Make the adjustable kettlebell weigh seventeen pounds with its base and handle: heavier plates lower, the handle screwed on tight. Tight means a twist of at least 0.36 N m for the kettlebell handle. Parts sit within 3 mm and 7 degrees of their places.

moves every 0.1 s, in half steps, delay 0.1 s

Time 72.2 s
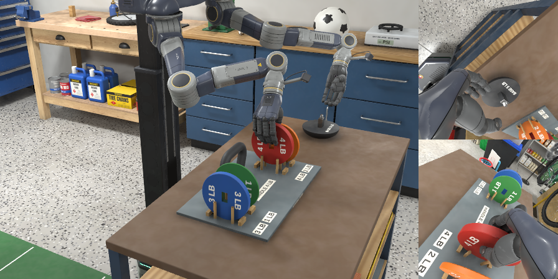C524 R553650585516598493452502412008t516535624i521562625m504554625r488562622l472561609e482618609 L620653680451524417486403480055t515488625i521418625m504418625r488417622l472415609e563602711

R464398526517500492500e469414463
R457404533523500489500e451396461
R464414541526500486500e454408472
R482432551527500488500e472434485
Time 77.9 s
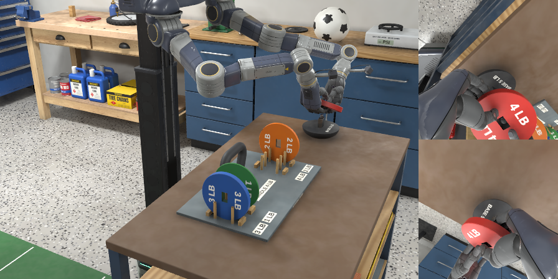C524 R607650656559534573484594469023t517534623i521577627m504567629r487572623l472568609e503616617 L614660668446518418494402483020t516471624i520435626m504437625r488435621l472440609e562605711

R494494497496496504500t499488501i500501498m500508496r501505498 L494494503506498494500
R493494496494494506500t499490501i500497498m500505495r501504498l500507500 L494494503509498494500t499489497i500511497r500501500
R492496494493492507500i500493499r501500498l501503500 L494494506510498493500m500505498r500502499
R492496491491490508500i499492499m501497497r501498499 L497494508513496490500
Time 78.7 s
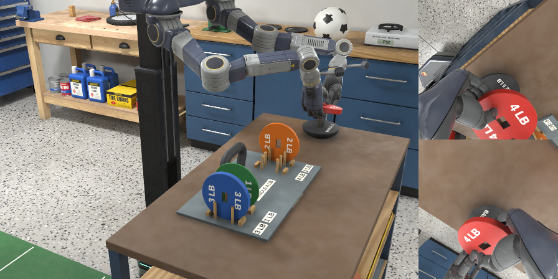C524 R605652653547546575482588457042t515521624i521580625m504578624r488577621l472578609e508611619 L613660669454537419484407467018t515469624i521435626m504436626r487434622l472440609e553603704

R492502491486488508500i500491499m500490499l500496500 L493494504517496489500
R492502489484488507500i500492499m500491499r499498500 L494494506517496489500
R492502489486490505500m500492499l500496500 L493494507517496489500
R492502491486490505500m500493499r500499501 L493496507517496489500
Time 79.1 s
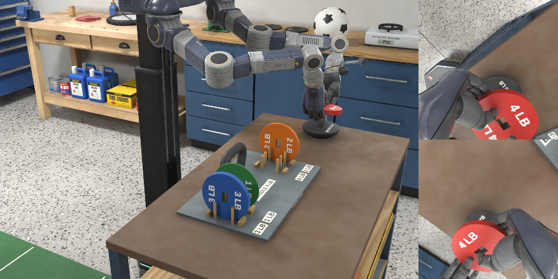C524 R604654651539554575482584449038t515521624i521576625m504573625r487575621l472576609e510609620 L612660669459548422479412457019t515469623i521435626m504436626r487434622l472440609e549603702

R493502493486490505500i500494500r500498501e518480510 L493494504514496489500
R493502493487490504500l501497499e515480507 L494494506514496489500
R494502494489492503500r500499500 L493494504513498490500t500491498
R494500497491494503500i500494500l502498500 L493494504511498492500
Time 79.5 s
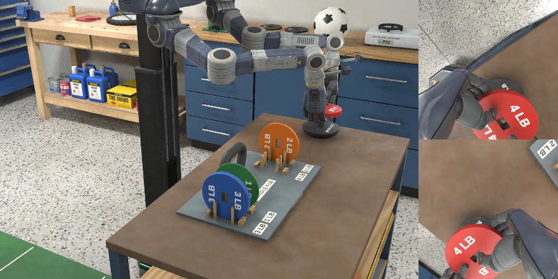C524 R604657649531561572485579440038t515521624i521576625m504572626r487574622l472573609e512606621 L612660670466558426475418448019t515469623i521435626m505436626r487433622l472440609e542604699

R494498497493496501500 L496494504509498494500
R493496498493498501500i500494500
Rm500495497r500498499l500501500 L497496506504500499500
Rr500497499
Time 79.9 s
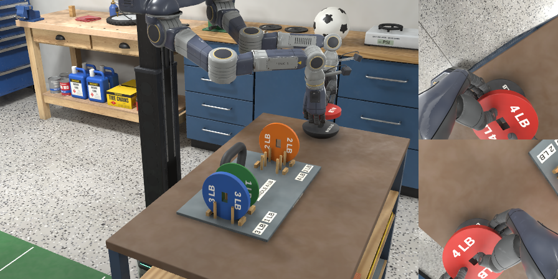C524 R603658649530564571485577437038t515521624i521577626m504572626r487574622l473573609e513606621 L612660670468560427474420445019t514469624i521435626m505436626r487433622l472440609e541605699

Ri500495499l499502500 Lt502491498m500507497r501505498
Rr501497499
hold
R496496501500500503500r501497499 L497498506506502500500
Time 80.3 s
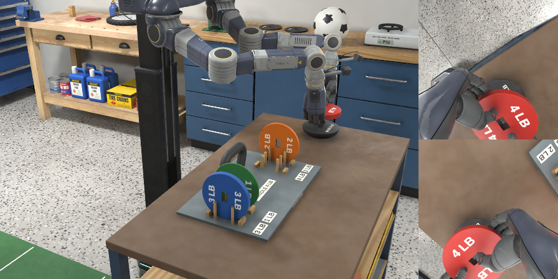C524 R603658649530564571485577437038t515521624i521576626m504572625r488574622l472575609e513606621 L612660670468561427474420445019t515469624i521435626m504436626r488433622l472440609e541605699

R496500501501500504500r500496500 L498502507507502502500
R497508503 L498510507506500503500
R497516500 L498518507
R496520501497500503500i499496499r500496499 L497524506
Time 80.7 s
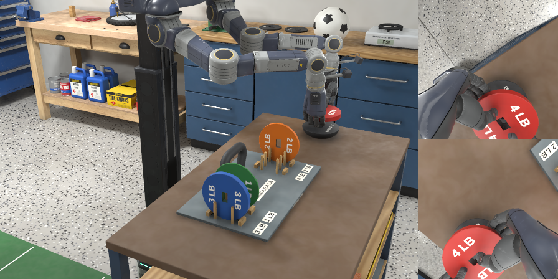C524 R603662649529563572484577439038t515521624i521576625m504572625r487573622l472575609e514607623 L612663670466561428475421444019t515469624i522435626m504436626r488433622l472440609e543606700

R494518500 L499524504
R494514500499500501500 L499516504
R494508500 L497510506
Rm501495498 L497504506
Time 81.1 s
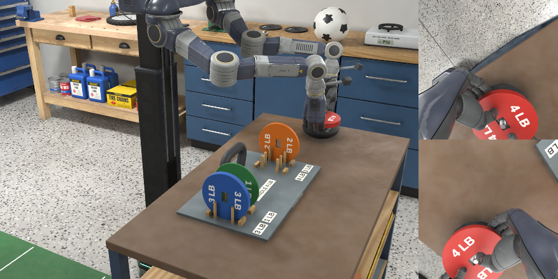C524 R603667649528563572483577439038t515521624i520577625m504572625r487573622l472575609e514610624 L612669670466561428475421444019t515469624i522435626m504436626r488433622l472440609e543609700

hold
Ri500496500
hold
R496492499t500496500i500501500m500500499r501501499l500504500 Lt502493499i499508498m500505498r500503499
R494492497i500501500 L497490506t500498499i500503499m500502499r500501500
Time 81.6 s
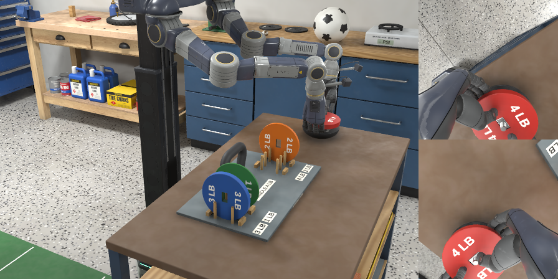C524 R603667649528563572483577439040t515521624i521578625m504573625r487574622l472576609e514610624 L612669670466561428475421444019t515470624i521435626m504436626r488433622l472440609e543609701

R493490496i500501500m500500499r501501499 L500486508t500501500i500499500m500499500r500499500l500499500
R490490490i500499500m500499499 L501482513t500502500i500498500m500498500r500498500l500497500
R487492487t500499500i500499500r500499499 L504480516t500504500i500498499m500497499r500497499l500496500
R485494484 L507480518t500505500i500499499m500498499r500497499l500495500
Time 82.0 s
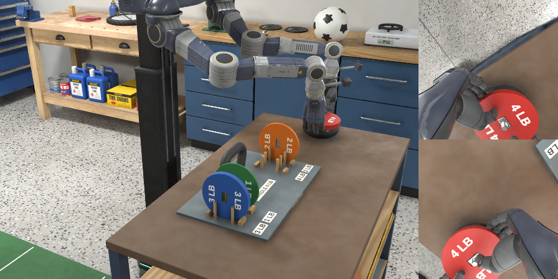C524 R603667647528563572483577439047t515518624i521581626m504577625r488578621l472579609e513610623 L612668672466562429475421443027t515471624i522428626m504430627r488429622l472438609e543608700

R483494480 L508484520t500513501i500492499m500491498r500490499l500486501e518488505
R483492477 L508490523t500513501i499491499m500490497r500489500l500484500
R483492480r500500501 L508494523i499492499m500492498r500493500l500487500
R479486473499500501500i500498500m500501501r500501501 L512492527i500498500m500497500l501492499
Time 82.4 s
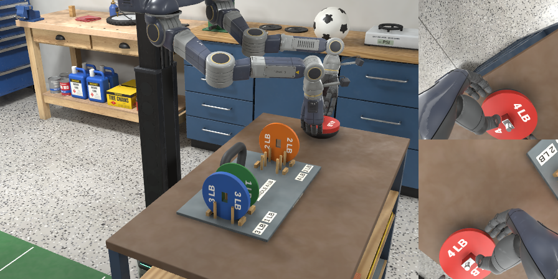C524 R600665642528564572483577438045t515517624i521580625m504574624r488576621l472579609e510609621 L614665676466562429475422443051t515485625i521419625m504418625r488419621l472421610e546607701

R475472463497500500500i500497500e481482477 L515482530497502503500m500501501
R468450456493502501500m500502501 L512474524489504505500
R461428451490504501500 L508468514479506510500i500501500m500501500
R460418450490504501500 L507466510473508512500
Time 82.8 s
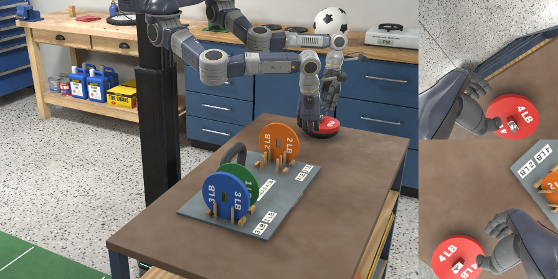C524 R595658634529567569482574436045t515517624i521577626m504576625r488577622l472579609e506606616 L617661680463557426476418448052t515486624i521420625m504419626r488419621l473418609e549605703

R458416448489504503500 L506468506470508512500
R458422446487504501500e471452476 L507468504470508512500
R454430441487506501500e469454477 L506468503470508512500
R447450431486506503500e459466478 L504474501474506511500
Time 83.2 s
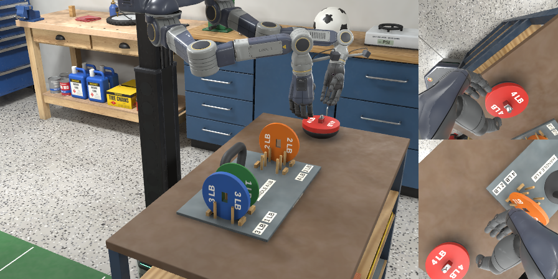C524 R584639619531574560478567429045t515517624i521577626m504576626r488577622l472579609e496594608 L619652681453533418483405472052t515486624i521420625m504420625r488419621l473417609e560601709

R442468423483506503500e455478480 L503480503483504508500
R439478420480506503500e451480481 L500490503491502503500
R439480420480506503500e451480484
R438480418482508504500e454484487
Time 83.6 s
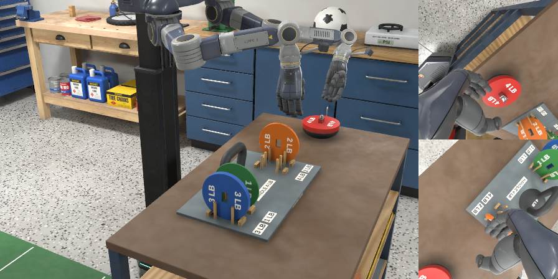C524 R572633600532582547474556421045t515517624i521577626m504576626r488577622l472579609e484589603 L619650681451524417485403481052t515486624i521420625m504420625r488419621l473417609e563600711

R439480420483508503500e453484489 L497498503
R440480421482506501500e455482491
R439480420480506503500e455484494
R439480420480508503500e462484495
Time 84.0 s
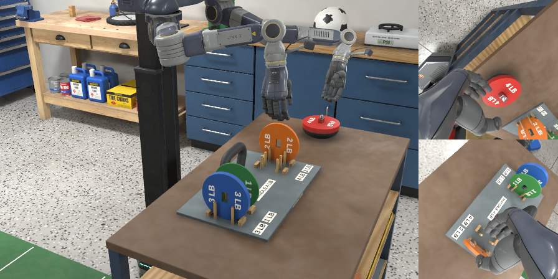C524 R559630581533588534468544416045t515517624i521577626m504576626r488577622l472579609e473585601 L619650681451524417485403480052t515486624i521420625m504420625r488419621l473417609e563600711

R439480420480508503500e459486498
R439488420480506503500e465490498
R439498420480506503500e467500498
R440510421482508501500e466504500
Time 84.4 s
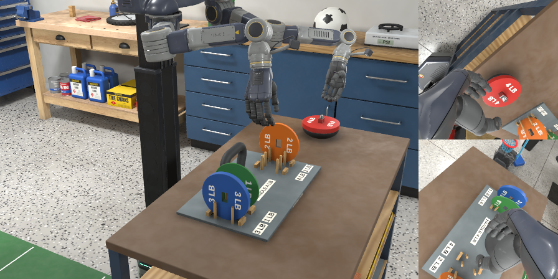C524 R545628562533592519463531412045t515517624i521577626m504576626r488577622l472579609e464584600 L619649681451524417485403480052t515486624i521420625m504420625r488419621l473417609e563600711

R440518421482508501500e472506500
R440520421480508503500
R440520421480508503500
R440522421480508503500
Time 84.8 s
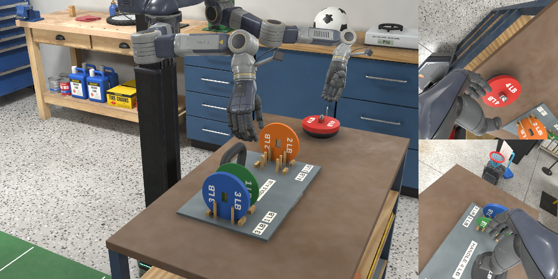C524 R534632545532594506458520411045t515517624i521577626m504576626r488577622l472579609e458585600 L619650681451524417485403480052t515486624i521420625m504420625r488419621l473417609e563600711

R439522420480506503500e486512500
R440520421482506501500e487510501 Le503498503
R442518423482508501500e490514501
R451516438484506501500e500516500
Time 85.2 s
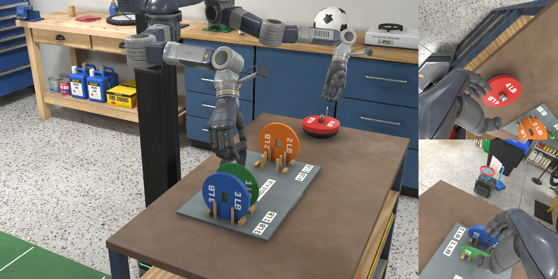C524 R520638523531595489453505412045t515517624i521577626m504576626r488577622l472579609e452589601 L619650681451524417485403480052t515486624i521420625m504420625r488419621l473417609e563600711

R467512457487504501500e504514499
R483504480e503508500
R494500497497502500500e507504499
Re509498497
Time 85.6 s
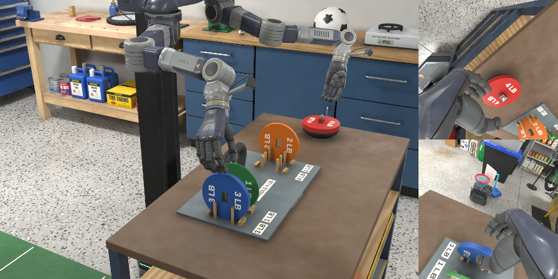C524 R515640517530594484452500412045t515517624i521577626m504576626r488577622l472579609e452591601 L619650681451524417485403480052t515486624i521420625m504420625r488419621l473417609e563599711

hold
hold
hold
R499498504
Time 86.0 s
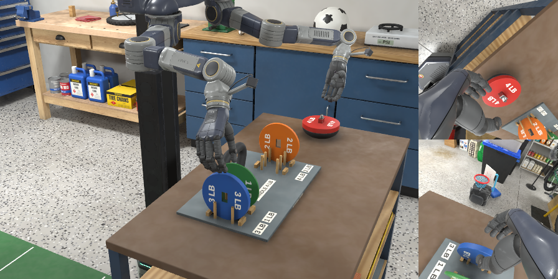C524 R515639517530594483451500413045t515517624i521577626m504576626r488577622l472579609e452590601 L619650681451524417485403480052t515486624i521420625m504420625r488419621l473417609e563600711

L500500503
hold
hold
hold
R500508503t500505500i500495500m500495500r499495500l500495500
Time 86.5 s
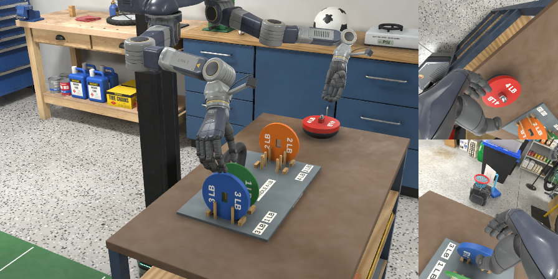C524 R515640517530594483451500413045t515517624i521577626m504576626r488577622l472579609e452590601 L619650681451524417485403480052t515486624i521420625m504420625r488419621l473417609e563600711

R500520503
R501534504t500505500i500495500m500494500r500495500l500495500
R501546504t500504500i500495500m500494500r500495500l500495500
R501550501t500504500i500495500m500494500r500495500l500495500
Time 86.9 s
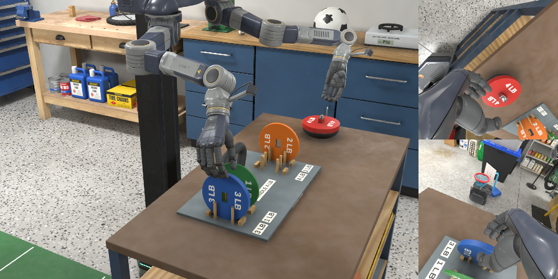C524 R515646517530594483451500413034t515522624i521571626m504570626r487571622l472573609e452593601 L619650681451524417485403480052t515486624i521420625m504420625r488419621l473417609e563600711

R500550503t500504500i500494500m500494500r500495500l500495500
R500548503t500504500i500494500m500494500r500495500l500495500
R499544504t500504500i500494500m500494500r500495500l500495500e514520500
R499532504t500505500i500494500m500494500r500495500l500494500e511510500
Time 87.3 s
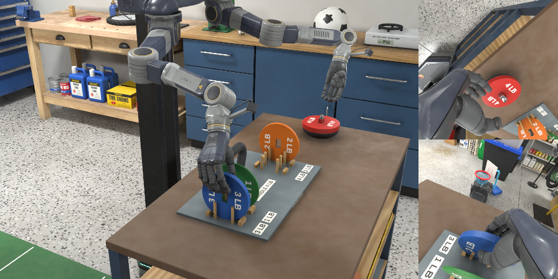C524 R516658517530594483451500413020t515527625i521563626m504562626r487564622l472566609e454600601 L619650681451524417485403480052t515486624i521420625m504420625r488419621l473417609e563600711

R497518503t500505500i500494500m500494500r500495500l500494500
R499508504t500505500i500494500m500494500r500495500l501494500
Rt500505500i500494500m500494500r500495500l501494500
Rt500503500i500499500m500494500r500494500l500494500
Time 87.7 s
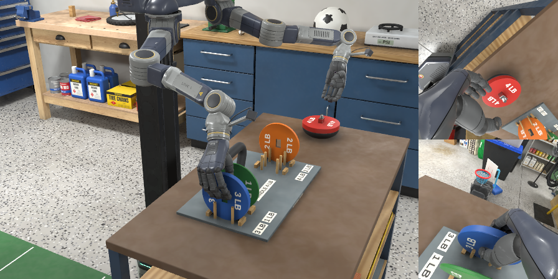C524 R515661517530594483451500413010t515532625i521558626m504555626r487559622l472559609e454601601 L619650681451524417485403480052t515486624i521420625m504420625r488419621l473417609e563600711

Rt501512496i500492497m500498498r500498499l500495500
Rt502525490i499486494m500496496r501496498l501498499
Rt504534483i499481491m500495495r501494498l501496499
Rt504533484r501495498
Ri498480491m500495498l501497499
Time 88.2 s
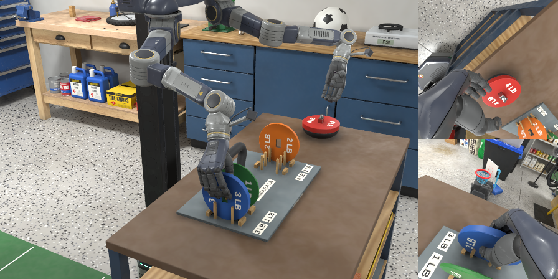C524 R515661517530594483451500413004t516534624i523556626m504549622r487557622l472556610e454601601 L619650681451524417485403480052t515486624i521420625m504420625r488419621l473417609e563600711

Rm500496499r501494498l501496499
R500492503t503533485r500495498
R500484503m501497499
R500468503 L500500506
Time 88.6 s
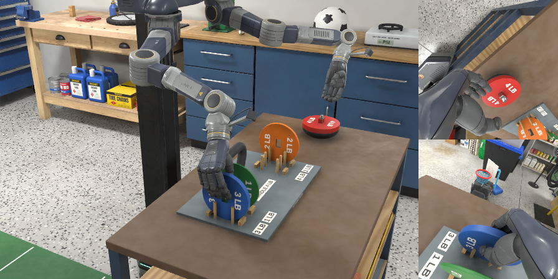C524 R516661517530594484452500412003t515535624i520557626m504549623r487557622l472556610e454601601 L619650680451524417485403480052t515486624i521420625m504420625r488419621l473417609e563600711

R500444506
R497416508
R488400514m500495496e486454497
R477386525500500500500e475446500
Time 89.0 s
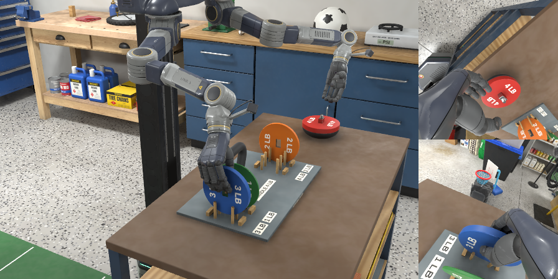C524 R516651517530594484451500413004t515535624i519557626m504550624r487557622l471556610e451595601 L620650680451525417485403480052t515486624i521420625m504420625r488419621l473417609e563600711

R467388538503500500500e462450504
R463398545504500499500e459458509
R465410550506502497500m501495497l499499500e457462514
R486426561509500494500e473466510
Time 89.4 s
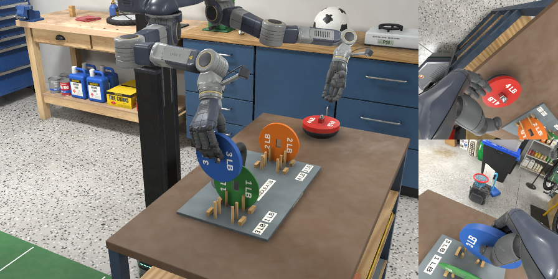C524 R510633523531594485451502413004t515535624i519558626m504550624r487556621l472554609e443587603 L619650681451524417485403480052t515486624i521420625m504420625r488419621l473417609e563600711

R510448574513500493500e489474505
R537470584517500492500e501486501
R552482588520500489500e513494496
R559494593521498488500t503532485i500478491r501497499l500498499e518502493
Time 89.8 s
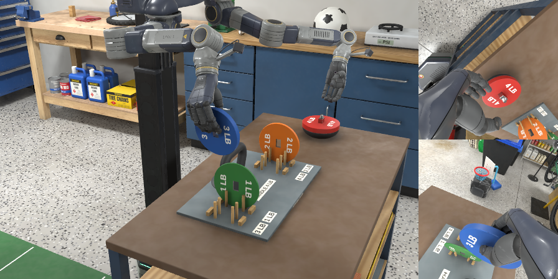C524 R513623540537593494451514414004t516535624i519558626m504550624r487556621l471554610e438582604 L619650681451524417485403480052t515486624i521420625m504420625r488419621l473417609e563600711

R557494590521500488500e523506492
R555492591521500488500e527506490
R557492593520498489500e530504491
R557494593521500490500m500496498l502496499e534510489
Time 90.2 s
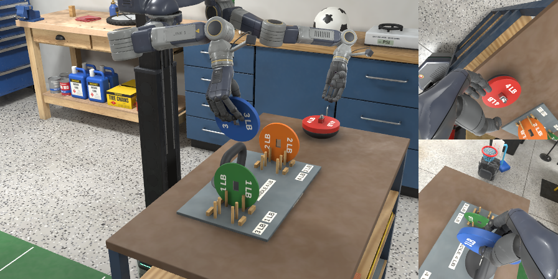C524 R525623558544590507453529417004t516533625i529555626m504549623r488557622l471555610e441583603 L620650681451524417485403480052t515486624i521420625m504420625r488419621l473417609e563600711

R558494591523500489500e537514489
R557492590521500488500t503534483i490480490e538510491
R555494591521498488500e537510492
R555492591521498488500e540512492
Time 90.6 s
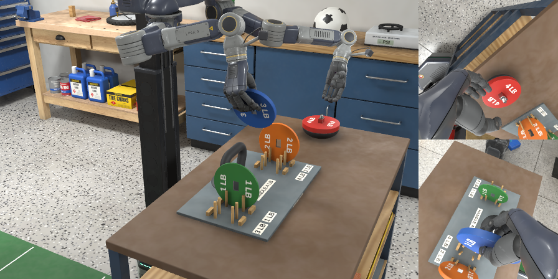C524 R540623581552582522457548423004t515534624i526556626m504549624r488557622l471555610e450586601 L620650681451524417485403480052t515486624i521420625m504420625r488419621l473417609e563600711

R555494591520500489500t504533484i494477489r501495498l504496498e545518492
R557496590520500489500e547516494
R558500589520500489500e545518495
R562506584521500488500t505532484i497476489m501494496l502499499e552524497 Le503496503
